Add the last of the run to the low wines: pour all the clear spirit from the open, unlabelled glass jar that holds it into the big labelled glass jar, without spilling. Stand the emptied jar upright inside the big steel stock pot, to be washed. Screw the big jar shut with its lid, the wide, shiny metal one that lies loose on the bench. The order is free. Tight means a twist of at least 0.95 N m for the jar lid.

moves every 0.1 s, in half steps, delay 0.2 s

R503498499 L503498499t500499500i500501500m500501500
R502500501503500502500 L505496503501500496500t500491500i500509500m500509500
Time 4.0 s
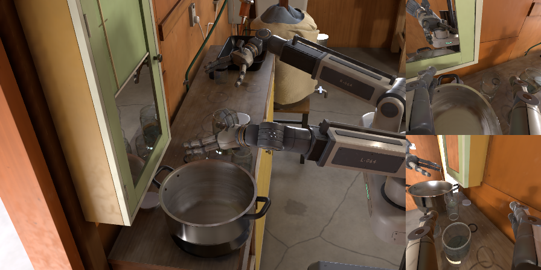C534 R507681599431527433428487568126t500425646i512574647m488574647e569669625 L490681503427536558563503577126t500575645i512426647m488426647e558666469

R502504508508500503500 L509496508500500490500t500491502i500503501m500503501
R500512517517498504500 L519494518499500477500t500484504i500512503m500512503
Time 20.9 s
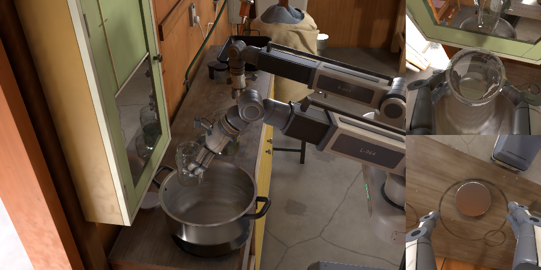C534 R523732633500600499519499402124t500429645i512570647m488570647e545674621 L480685479430571501502500600067t500544645i512460647m488460646e546651478

hold
L503502499
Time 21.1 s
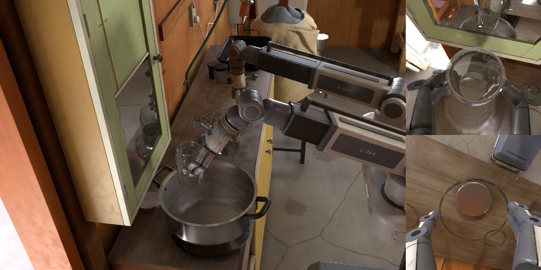C534 R523732634500600499519499402124t500429645i512570647m488570647e545674622 L479685479430571501502500600067t500544645i512460647m488460646e546651478

L503516499
L503544499
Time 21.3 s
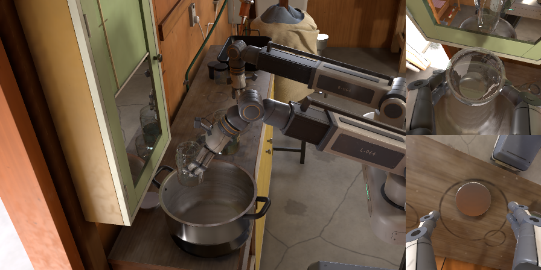C534 R523732633500600499519499402124t500429645i512570647m488570647e545674621 L479685479430571501502500600067t500544645i512460647m488460646e546651478

L503574499
R503504499 L503598499502500501500
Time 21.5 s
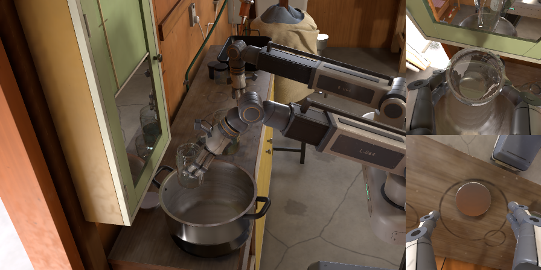C534 R523732633500600499519499402124t500429645i512570647m488570647e545674621 L479687479430571501502500600067t500544645i512460647m488460646e546652478

R503512499 L504608498
R503530499502500501500t500502500i500499500m500499500 L504612498
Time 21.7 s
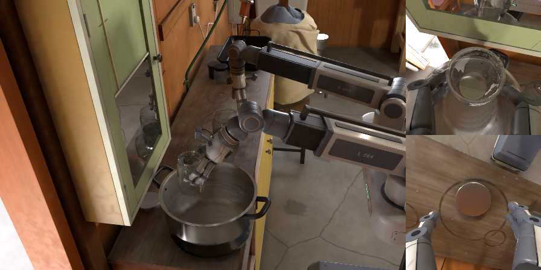C534 R523732633500600499519499402124t500429645i512570647m488570647e545674621 L479696479430571501502500600067t500544645i512460647m488460646e546658478

R503548499t500510503i500493502m500493502 L504612498
R502560497t500503500i500497500m500497500 L503606499
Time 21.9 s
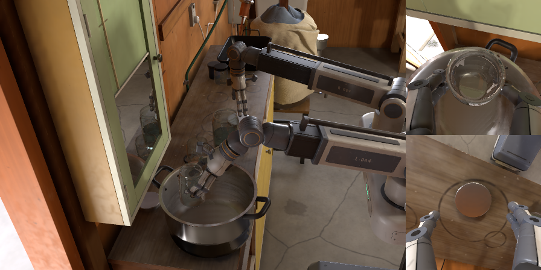C534 R524734633500600499519499402124t500429645i512570647m488570647e545675621 L479707479429571502502499600067t500544645i512460647m488460646e547667477

R501558498t500507502i500494502m500494502 L503594499
R503550499t500518502i500486502m500486502 L503574499
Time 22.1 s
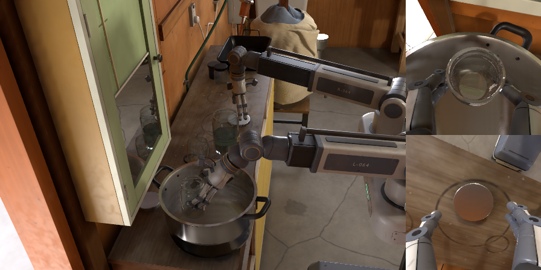C534 R524739633500600500519500402115t500434647i512567648m488567648e545679621 L479719479429571502502499600067t500544645i512460647m488460646e547677477

R503538499t500501500i500499500m500499500 L503552499
R503524499t500507500i500493500m500493500 L503530499
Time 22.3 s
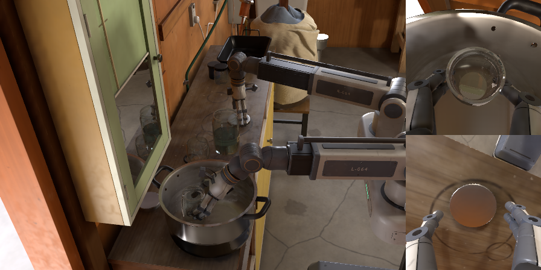C534 R523745633500600500519500402110t500437647i512564648m488564648e545684621 L479729479429571502502499600067t500544645i512460647m488460646e548685477

R503512499t500488497i500507498m500507498 L503514499
R503504499t500491497m500506498 L503504499
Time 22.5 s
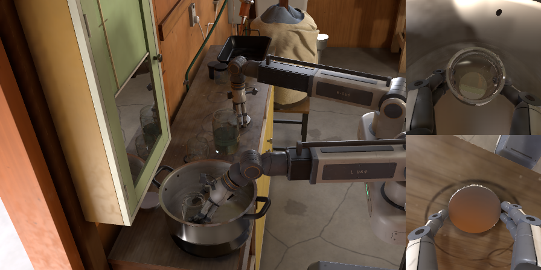C534 R524749633500600500519500402100t500442648i512560649m488559649e545688621 L479734479429571502502499600067t500544645i512460647m488460646e548690477

Ri500508498m500507498
Rt500497499i500505498 L503498499
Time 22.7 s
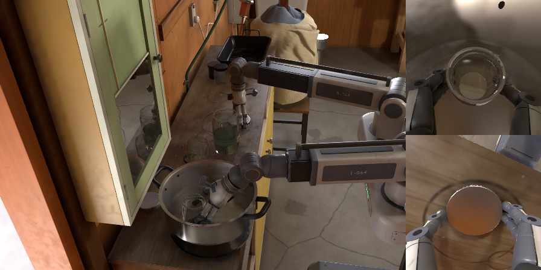C534 R524750633500600500519500402105t500439647i512560648m488561648e545689621 L479735479429571502502499600067t500544645i512460647m488460646e548691477

Ri500504499
Ri500501499
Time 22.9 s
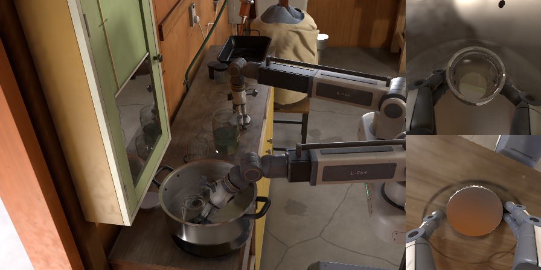C534 R524751633500600500519500402114t500434645i512565647m488565647e545689621 L479735479429571502502500600067t500544645i512460647m488460646e548692477

Rt500507500i500495500m500496500 L503498499t500472495i500524496m500524496
Rt500506500i500494500m500495500 Lt500490499i500508499m500508499
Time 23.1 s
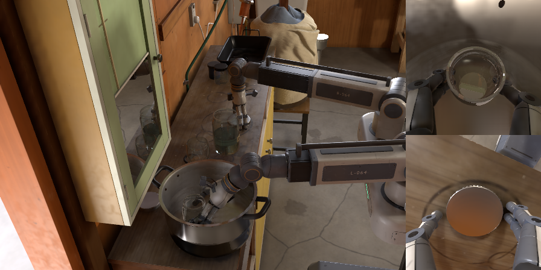C534 R524751633500600500519500402116t500433645i512567646m488565647e546689621 L479735479429571502502500600067t500544645i512460647m488460646e548692477

Ri500493500m500495500 Lt500501500i500499500m500499500
Rt500502500i500494500m500495500 Lt500502500i500498500m500498500
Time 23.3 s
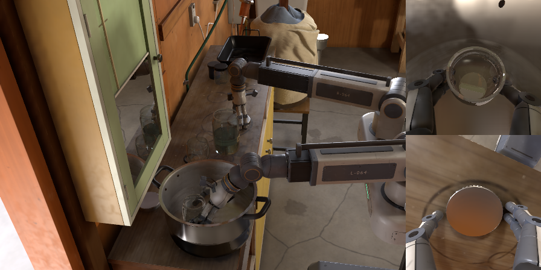C534 R524751633500600500519500402110t500437645i512564646m488564646e546689621 L479735479429571502502500600067t500544645i512460647m488460646e548692477

Ri500493500m500495500 Lt500503500i500497500m500497500
Rt500502500i500493500m500494500 Lt500503500i500496500m500496500
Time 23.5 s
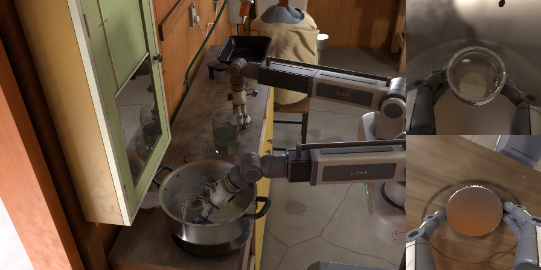C534 R524751633500600500519500402104t500439645i512560646m488561646e546689621 L479735479429571502502500600071t500546645i512459647m488458646e548692477

Rt500502500i500493501m500494500 Lt500511500i500487500m500488500
Rt500503500i500493501m500494500 Lt500508500i500489500
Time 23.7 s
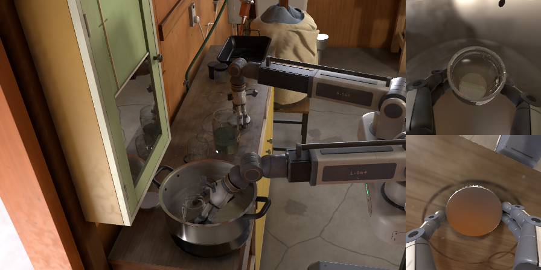C534 R524751633500600500519500402100t500440645i512556646m488558646e546689621 L480735479429571502502500600074t500548645i512457647m488457646e548692477

Rt500499500i500498500m500494500
Rt500500501i500499500m500499500
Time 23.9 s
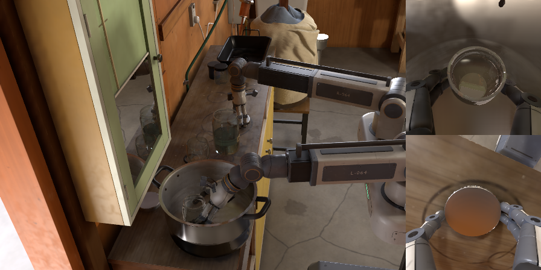C534 R524750633500600500519500402096t500441645i512554646m488554646e546689621 L480735479429571502502500600087t500554645i512450647m488450646e548692477

Rt500515501i500489501m500490501 Lt500499500
Rt500531499i500479500m500480500
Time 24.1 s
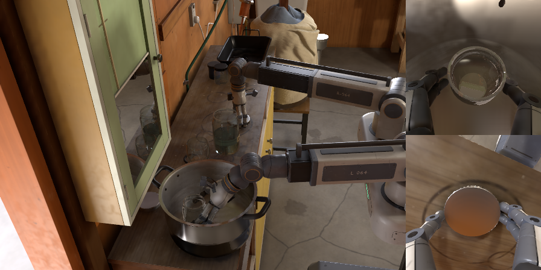C534 R524750633500600500519500402096t500440645i512553646m488553646e546689621 L480735479429571502502499600093t500556645i512446647m488446646e548692477

Rt500540496i500469498m500470498 L503496499t500502500i500497500m500497500
R502492501 L503486499t500507500i500493500m500493500
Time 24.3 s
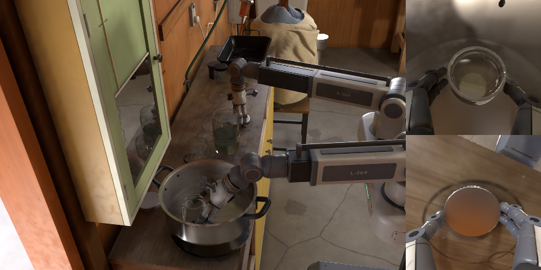C534 R524750633500600500519500402092t500443646i512552646m488552646e546689621 L480735479429571502502499600093t500555645i512446647m488446646e548692477

R503480499t500539495i500467497m500467497 L504470501
R502458497m500468497 L507444500
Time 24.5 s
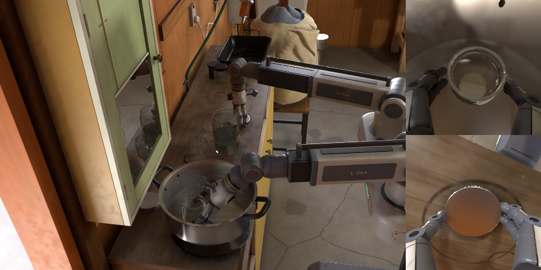C534 R524750633500600500519500402091t500444646i512552646m488552646e545689621 L480735479429571502502499600095t500557645i512444647m488444646e548692477

R503436488500494500500 L510420500501500503500
R507414471502482501500 L514398497499500512500t500509500i500491500m500491500
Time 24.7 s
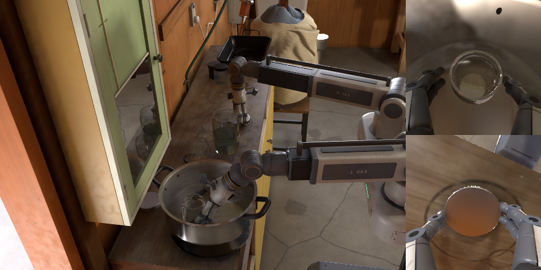C534 R524748633500600500519500402090t500444646i512551646m488552646e546688621 L480732479429571502502499600104t500561645i512440647m488440646e548690477

R511404452500470500500 L517384500500500522500t500511501i500488500m500489501
R513400439500462500500 L521372505502502526500t500508501i500489500m500490500
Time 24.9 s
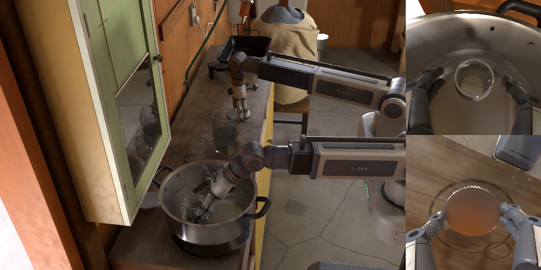C534 R524742632500600500521500402090t500444646i512551646m488552646e546683620 L481723479428570502502499600107t500562645i512439647m488439646e549684477

R513402434500458500500 L519364515501506523500t500506500m500495500
R515404431500458500500 L513364531503516514500
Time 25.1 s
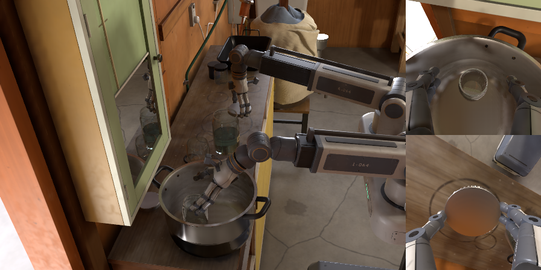C534 R525732627500600500533500405090t500444646i512551646m488552646e547676616 L482711479423564502502500600125t500571646i512429647m488429647e553678477

R514406432500458500500 L508368552503526507500
R514410437500460500500 L506376569504536501500
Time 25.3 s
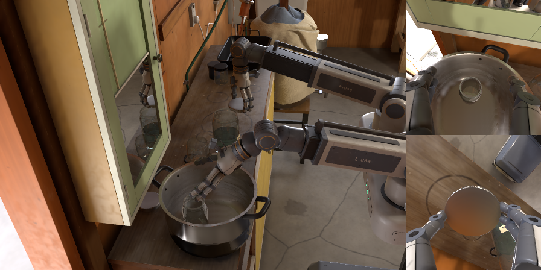C534 R526722620499600501546501411090t500444646i512551646m488552646e548668611 L484698481419558504505499600126t500574646i512426647m488426646e557671477

R514420444500464500500 L508386585504544498500
R511440459498474499500 L514406601506550499500
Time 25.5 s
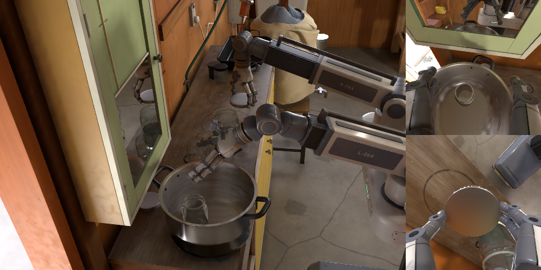C534 R527713613499600501558501419090t500444646i512551646m488552646e550660605 L485685487419557513515498599126t500576646i512426647m488426646e557661478

R506460473498484499500 L519426614508554503500
R503480488 L527456624512558508500
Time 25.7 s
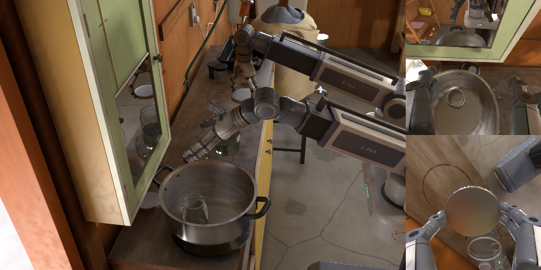C534 R529705608499600501568501426090t500444646i512551646m488552646e551653600 L485674496423558526530497595126t500576646i512426647m488426646e555652479

R502492497500498500500 L533482629517560511500
L541508629520558516500
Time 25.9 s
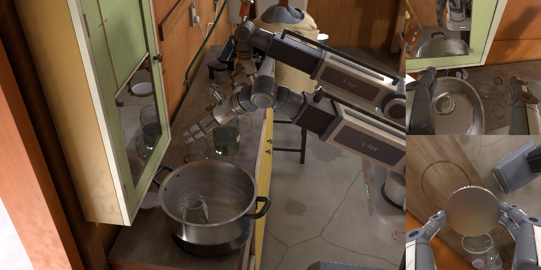C534 R529702606499600500571501430090t500444646i512551646m488552646e551650598 L487667508428556541547495588126t500576646i512426647m488426646e554646481

L545524630523556523500
L550542623528552531500
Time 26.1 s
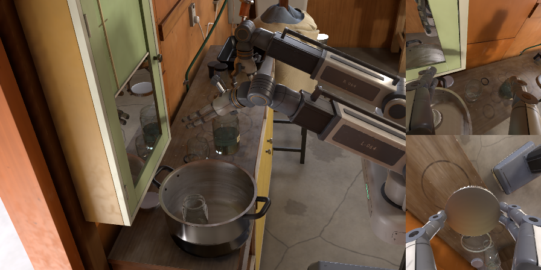C534 R529702606499600500571501430090t500444646i512551646m488552646e551649597 L491667522436551558564493577126t500576646i512426647m488426646e552646483

R501498498 L552558615531548533500
L553580601530538530500
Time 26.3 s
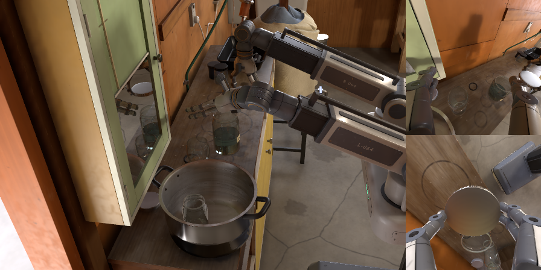C534 R529702606500600500571501430090t500444646i512551646m488552646e551649597 L496669535445541573578493563126t500576646i512426647m488426646e552652486

L549600584526528525500
L545618562517518514500
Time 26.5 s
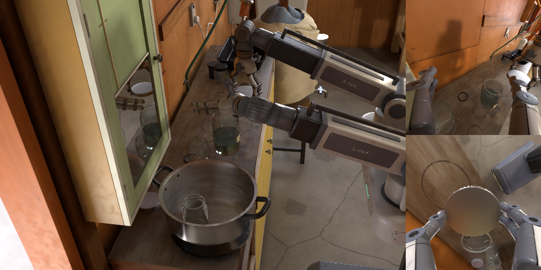C534 R529702606500600500571500430090t500444646i512551646m488552646e551649597 L501675547454527584587497549126t500576646i512426647m488426646e553662490

L539630543508512506500
L533636530504508501500
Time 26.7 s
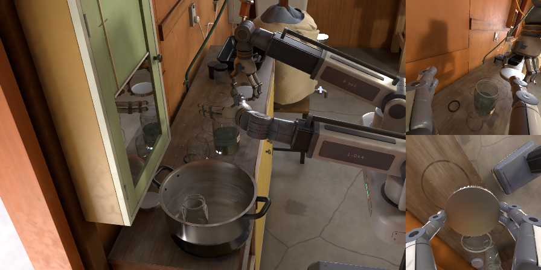C534 R529702606500600500571500430090t500444646i512551646m488552646e551649597 L506685555459516590591500541126t500576646i512426647m488426646e554676494

L529636525503508499500
L524628518500506500500
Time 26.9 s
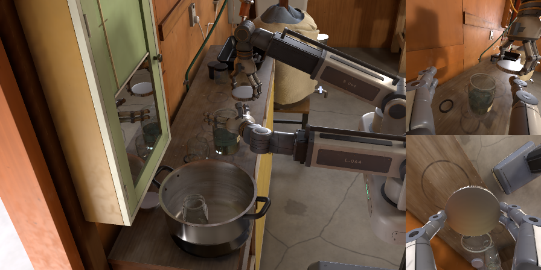C534 R529702606499600500571501430090t500444646i512551646m488552646e551649597 L510699559462513592593500538126t500576646i512426647m488426646e556688496

L520616516500506500500
L517586511
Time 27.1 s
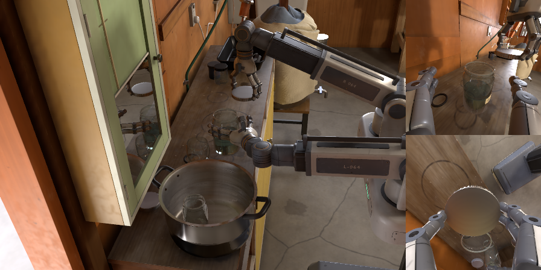C534 R529702606499600500571501430090t500444646i512551646m488552646e551649597 L512712561465512593593500536126t500576646i512426647m488426646e558699498

L512554508500504500500
L506524502
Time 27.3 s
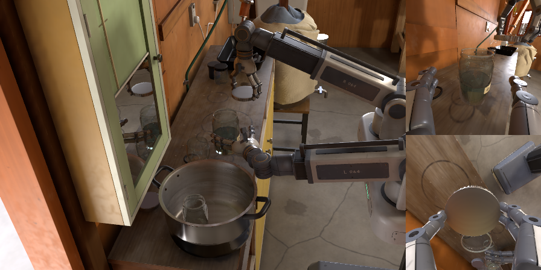C534 R529702606499600500571500430090t500444646i512551646m488552646e551649597 L514724563466512593594500534126t500576646i512426647m488426646e558709499

hold
hold
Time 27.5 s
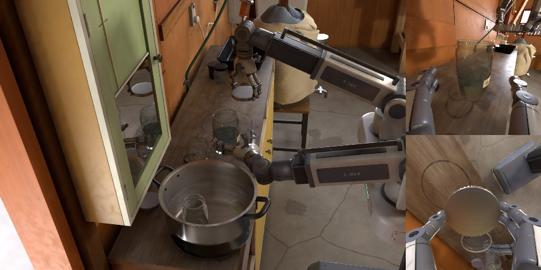C534 R529702606499600500571500430090t500444646i512551646m488552646e551649597 L515728564467512594594500533126t500576646i512426647m488426646e558714499

hold
hold
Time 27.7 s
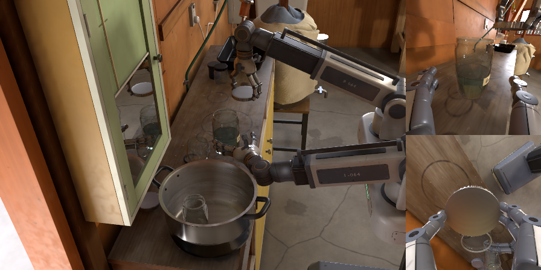C534 R529702606500600500571500430090t500444646i512551646m488552646e551649597 L515729563468512594595500533126t500576646i512426647m488426646e558715499

hold
hold
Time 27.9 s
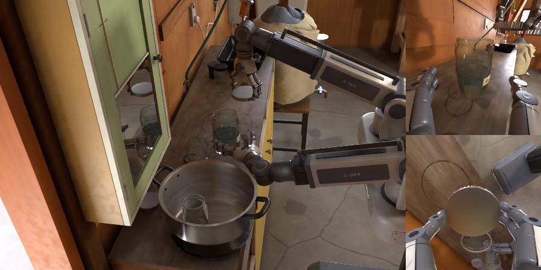C534 R529702606500600500571500430090t500444646i512551646m488552646e551649597 L515729563468512594595500533126t500576646i512426647m488426646e558715499

L501498498
hold
